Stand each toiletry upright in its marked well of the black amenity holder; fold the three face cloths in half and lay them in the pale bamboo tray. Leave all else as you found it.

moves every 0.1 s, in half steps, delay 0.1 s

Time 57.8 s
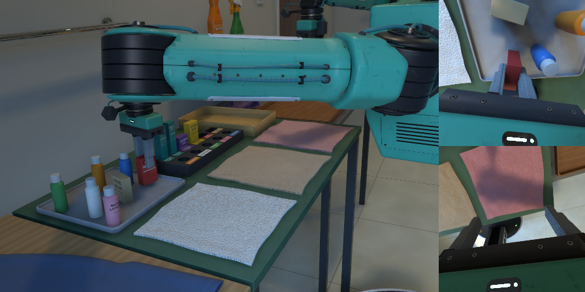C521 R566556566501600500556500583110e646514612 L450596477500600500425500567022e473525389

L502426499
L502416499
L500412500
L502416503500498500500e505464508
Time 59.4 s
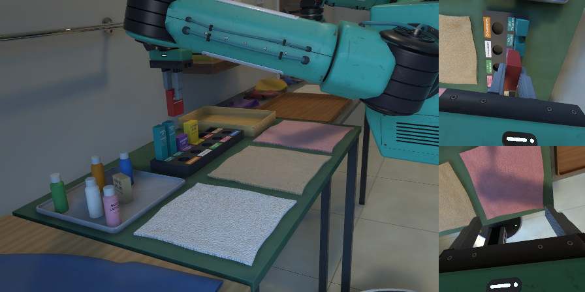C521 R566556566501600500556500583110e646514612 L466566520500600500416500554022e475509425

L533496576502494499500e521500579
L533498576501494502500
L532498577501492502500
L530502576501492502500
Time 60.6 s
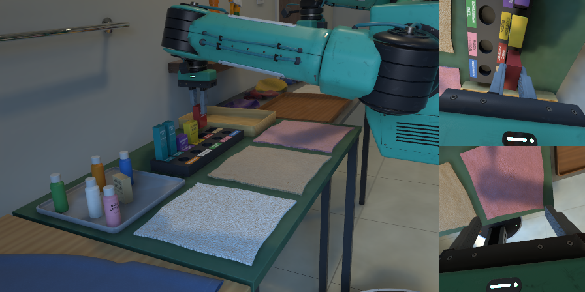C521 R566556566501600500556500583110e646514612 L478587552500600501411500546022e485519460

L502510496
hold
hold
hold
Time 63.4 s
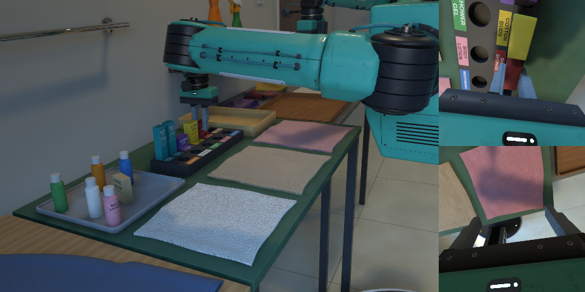C521 R566556566501600500556500583110e646514612 L478599553500600500411500546022e484527461

hold
hold
hold
hold
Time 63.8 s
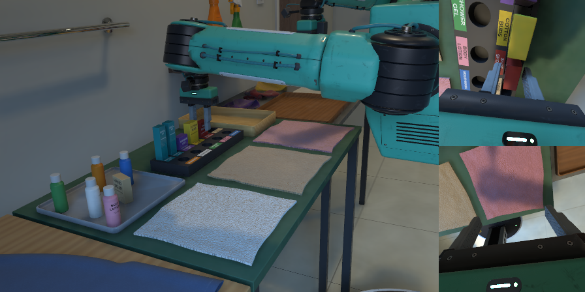C521 R566556566501600500556500583110e646514612 L478599553500600500411500546038e484527461

hold
L501488497
L501476497e503488501
L499454496e504474502
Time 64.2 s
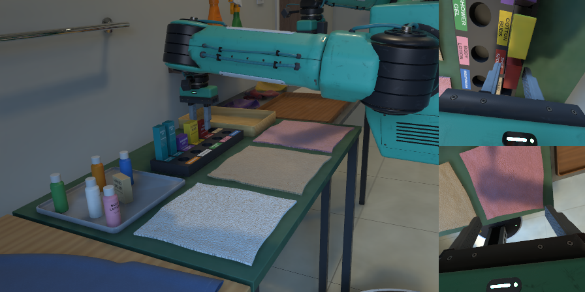C521 R566556566501600500556500583110e646514612 L478597553500600500411500546038e484527461

L499434496e503470498
L498418494e504464495
L498416489500504500500e504458492
L491436472500516500500
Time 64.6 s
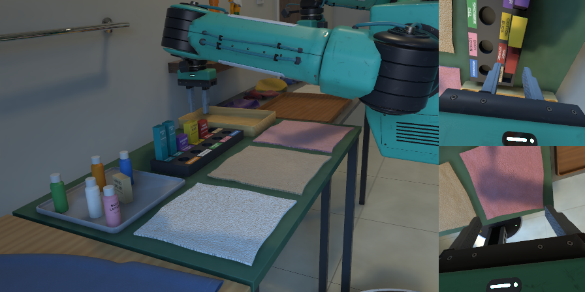C521 R566556566501600500556500583110e646514612 L478583552500600500411500547038e485519460

L483464456500528500500
L477484446500532500500
L474494443500534500500
L475498440500534500500
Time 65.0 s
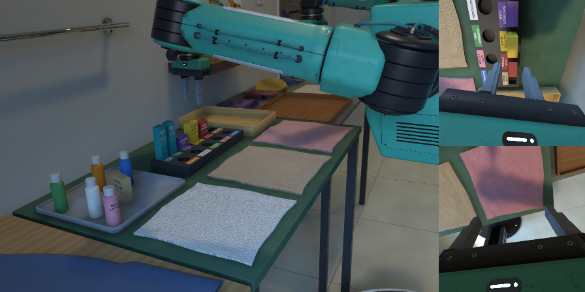C521 R566556566501600500556500583110e646514612 L474576543500600501423499564038e482514451

L478500440499534498500
L476498442499534498500e483500449
L475498440500532500500
L475498440500532500500
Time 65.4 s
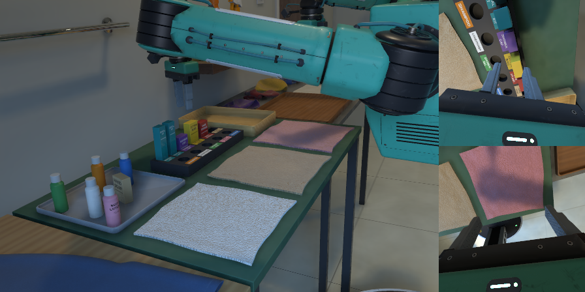C521 R566556566501600500556500583110e646514612 L469576530500600501442500581038e477515439

L476498442500534500500
L476498442500534500500
L476498442500534500500
L476500442500532500500e493504452
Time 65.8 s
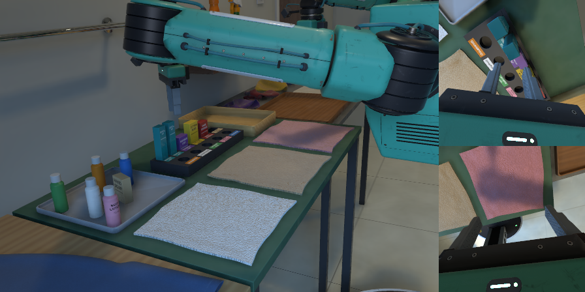C521 R566556566501600500556500583110e646514612 L463576517500600501465499594038e474516426

L476500442498532501500e494504451
L476498442498534501500e495506453
L476498442500534500500e496508450
L476498442499532498500e497510452
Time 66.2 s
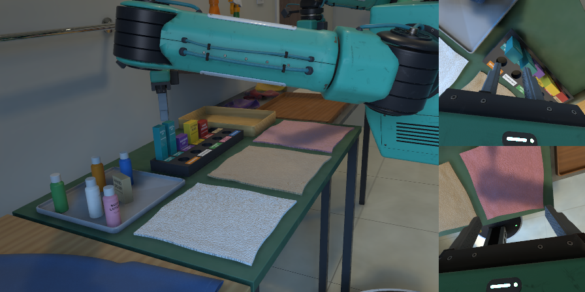C521 R566556566501600500556500583110e646514612 L458576505500600501490499599038e472517414

L476498442499532498500e500506452
L476500442500534500500
L476498442500534500500
L476498442500534500500
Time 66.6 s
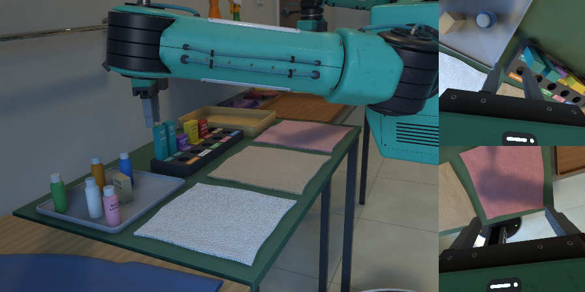C521 R566556566501600500556500583110e646514612 L453576492500600501515499599038e472518402

L477498443500532500500
L477498443498532501500
L476498442498534501500e507504460
L476500442500534500500e509502458
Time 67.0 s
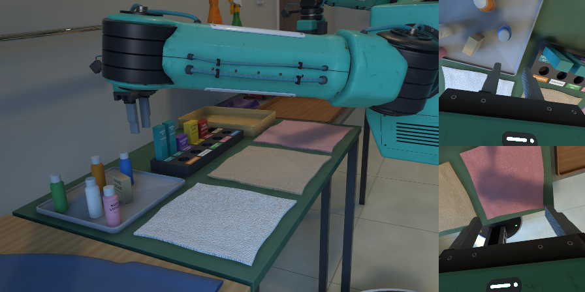C521 R566556566501600500556500583110e646514612 L447576480500600500540500592038e473520392

L477498443500532500500
L477500443500532500500
L477504443500534500500
L478518445500530500500
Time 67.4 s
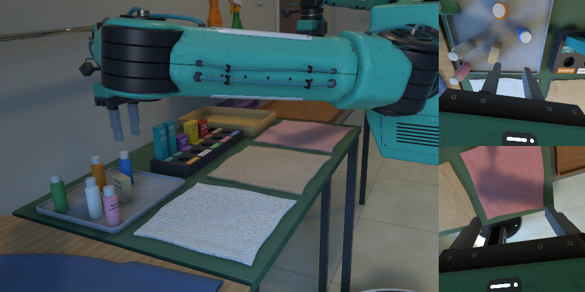C521 R566556566501600500556500583110e646514612 L442576467500600501562499579038e476521381

L481534453500524500500
L489552469
L495560484498504501500e499518496
L499548496e498508504
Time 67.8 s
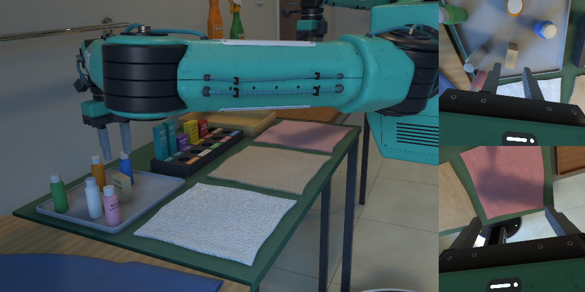C521 R566556566501600500556500583110e646514612 L439586458501600501572499569038e478526374

L503528501e498508504
L503510501
hold
hold
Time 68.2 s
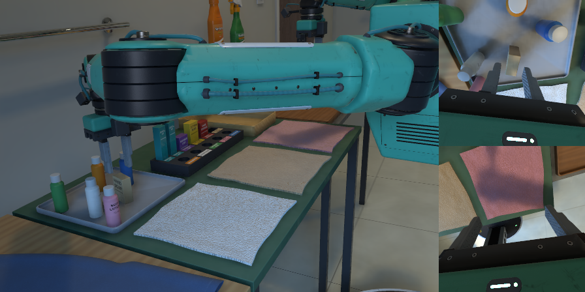C521 R566556566501600500556500583110e646514612 L438591458500600500573500569038e477528374

hold
hold
L503500501
hold
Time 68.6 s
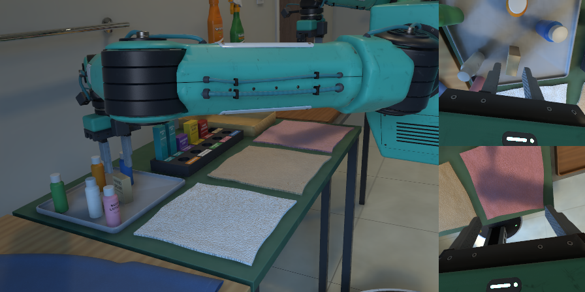C521 R566556566501600500556500583110e646514612 L438591458500600500573500569038e477528374

hold
hold
L502502499
L503510501
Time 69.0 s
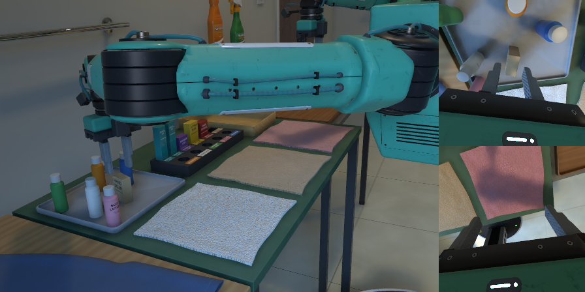C521 R566556566501600500556500583110e646514612 L439592459500600500573500569038e477528374

L501520502
L501528502
L500532500
L502532499
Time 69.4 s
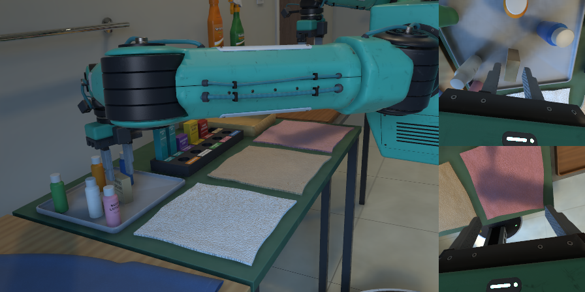C521 R566556566501600500556500583110e646514612 L438597459500600500573500569038e477530375

L502522499
L502514499
hold
hold
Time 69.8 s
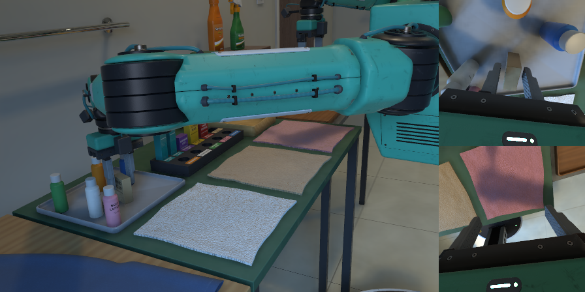C521 R566556566501600500556500583110e646514612 L438602459500600500573500569038e477532375

hold
L503498501500500500496
hold
L500498500500500500496
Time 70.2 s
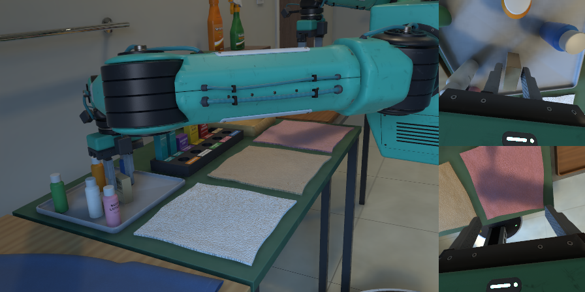C521 R566556566501600500556500583110e646514612 L439602459500600500573500569034e477532376

hold
L502498499500500500496
hold
L502498499501500502496
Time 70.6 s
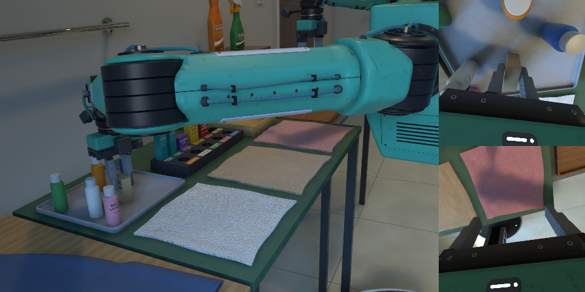C521 R566556566501600500556500583110e646514612 L438602459500600500573500569026e477532376

hold
L502498499500500500496
hold
hold
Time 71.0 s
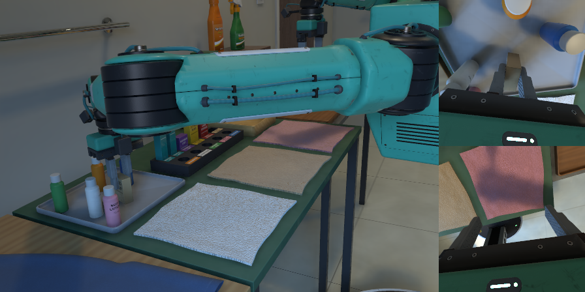C521 R566556566501600500556500583110e646514612 L438602459500600500573500569022e477532375

hold
L502488499
L502476499
L502458499e499482506
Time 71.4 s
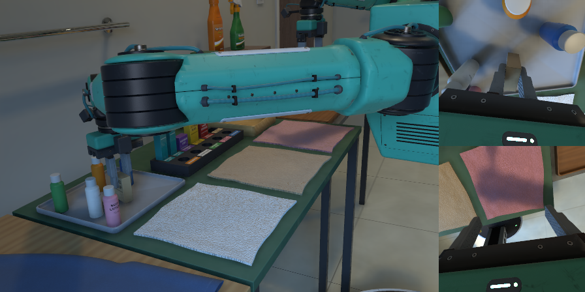C521 R566556566501600500556500583110e646514612 L438601459500600500573500569022e477532375

L502442499e501476502
L502424499e501474504
L503416501e503472501
L503414501
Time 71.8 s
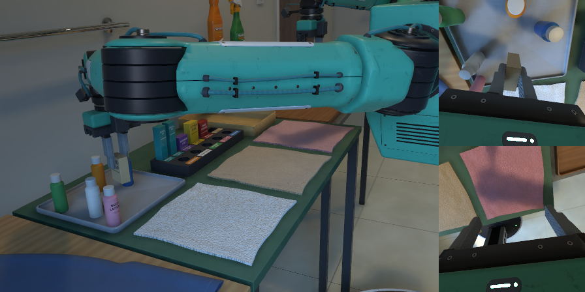C521 R566556566501600500556500583110e646514612 L438587459500600501573500569022e477527375

L502416503500498500500
L509426518500494500500
L517444534500488500500
L524466547498478501500
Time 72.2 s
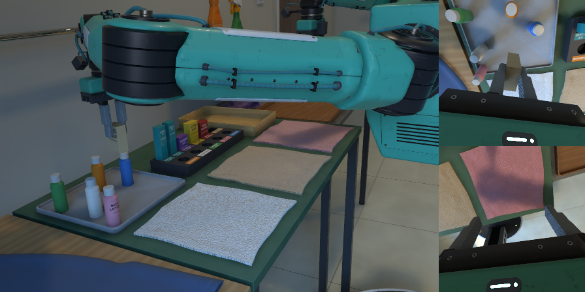C521 R566556566501600500556500583110e646514612 L440570462500600501571499571022e478521376

L526486555500470500500e489482548
L527496556500468500500e490482547
L526498555500466500500
L529498555500466500500
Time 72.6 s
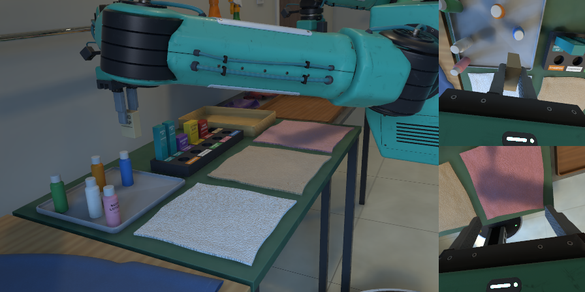C521 R566556566501600500556500583110e646514612 L445568474500600500553500585022e475517385

L529500555502466499500
L527500556502466499500
L526498555501468502500
L526498555501468502500
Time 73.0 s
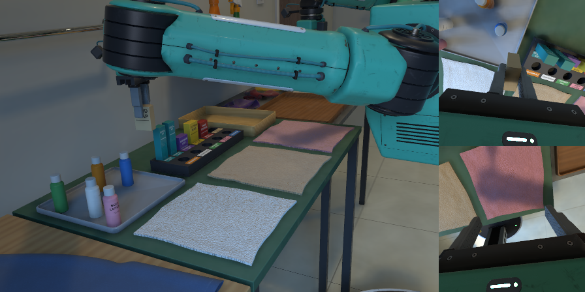C521 R566556566501600500556500583110e646514612 L450568486500600500529500596022e473516395

L526498555500466500500e497488554
L526498555500466500500e500486555
L526496555501468502500e500492555
L528498553500468500500e502494554
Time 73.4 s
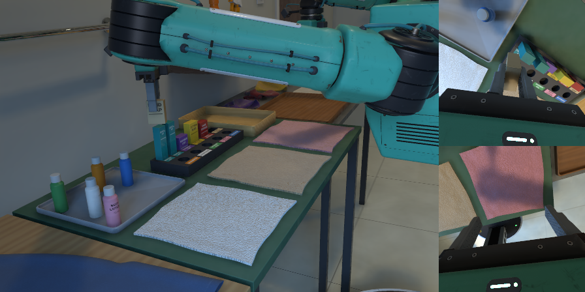C521 R566556566501600500556500583110e646514612 L456568499500600500504500600022e473514406

L528498553502466499500
L526500555502466499500
L526498555500466500500
L528498553501468502500
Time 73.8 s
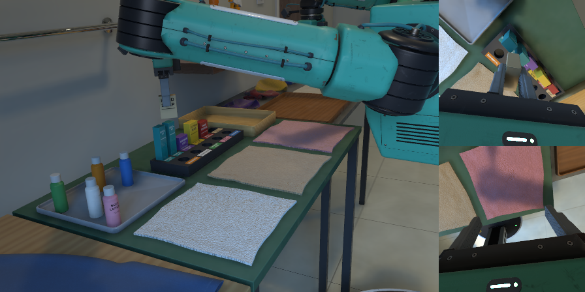C521 R566556566501600500556500583110e646514612 L461568511501600500478500598022e473512418

L528498553501468502500
L526498555500466500500e513492561
L526498555500466500500e515492559
L526498555501468502500e516496557
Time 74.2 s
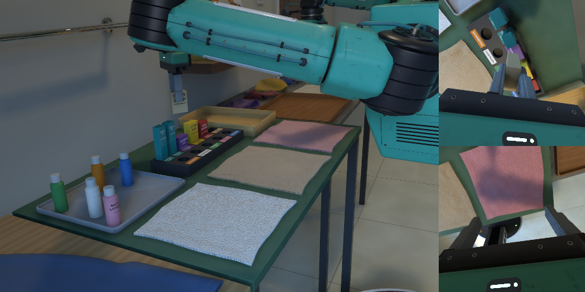C521 R566556566501600500556500583110e646514612 L467568524500600499454501589022e475511430

L526498555503468501500e517498558
L526498555502466499500
L527498552500466500500
L527498552501468502500
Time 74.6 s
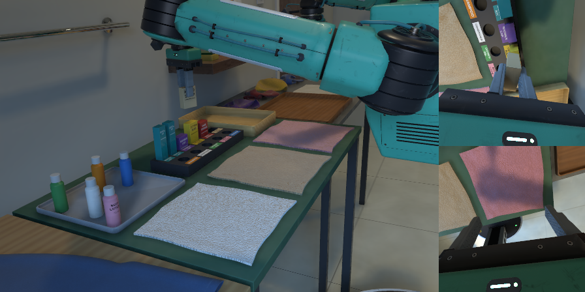C521 R566556566501600500556500583110e646514612 L472568536501600500433501574022e479510442

L526498555501468502500
L526498555500466500500
L526498555500468500500e533502562
L528498558503476501500e536502562
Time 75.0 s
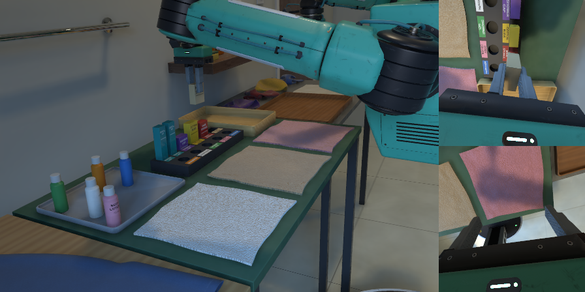C521 R566556566501600500556500583110e646514612 L478568549500600499416501555022e484510455

L531500561503484501500e539508567
L530518560501492502500
L526540550
L514562529
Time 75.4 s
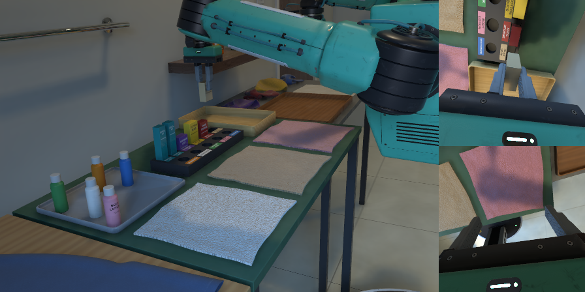C521 R566556566501600500556500583110e646514612 L484571563500600500411500546022e493512469

L503572508
L501572497502500499500
L502562496e498536508
L503544498e503522508
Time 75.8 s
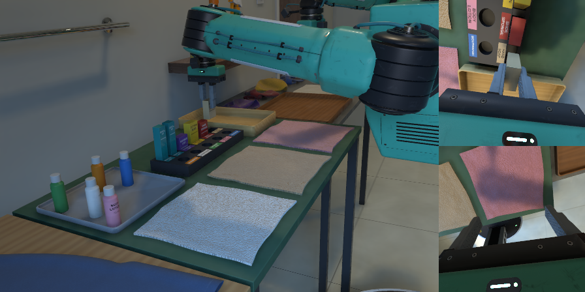C521 R566556566501600500556500583110e646514612 L485586565500600500411500546022e494521473

L502524499
L501508497
hold
hold
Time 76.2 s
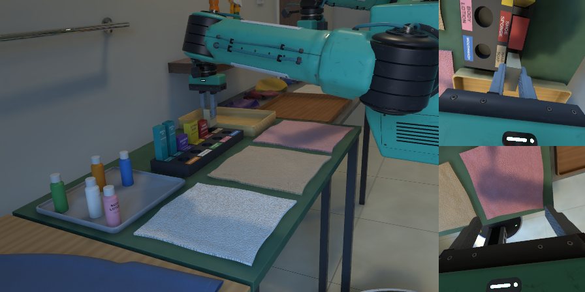C521 R566556566501600500556500583110e646514611 L485592566500600500411500546022e494524474

hold
hold
hold
L499498496
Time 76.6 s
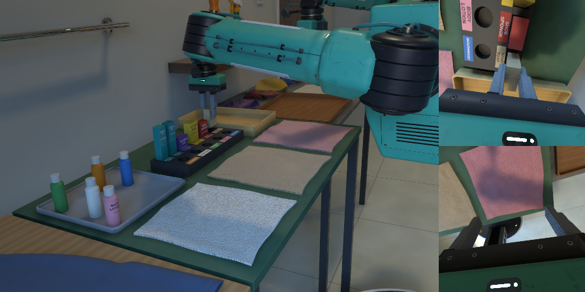C521 R566556566501600500556500583110e646514612 L485592566500600500411500546022e494524473

hold
L501498494
hold
hold
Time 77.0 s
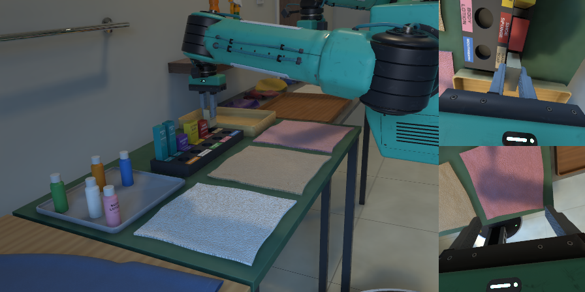C521 R566556566501600500556500583110e646514611 L485592565500600500411500546022e493524473

hold
L501502497
L499506496
L499508496
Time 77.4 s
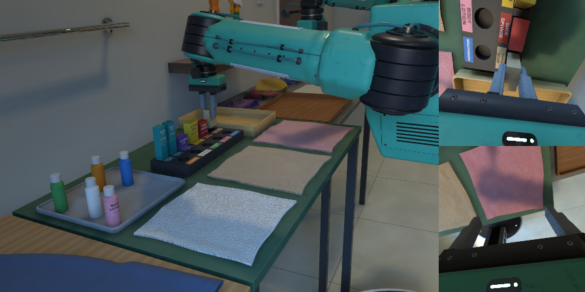C521 R566556566501600500556500583110e646514611 L485592565500600500411500546022e493524473

L501506497
L502508496
L501512497
L501514497
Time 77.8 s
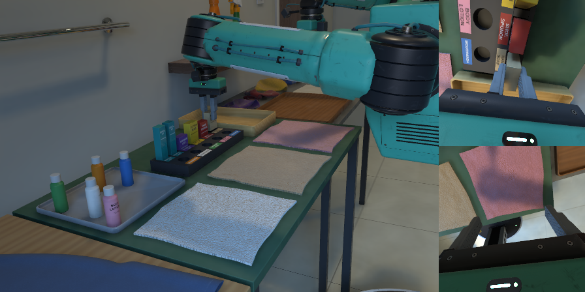C521 R566556566501600500556500583110e646514611 L485595565500600500411500546022e493525473

L501516497
L501516497
L501514497
L501512497
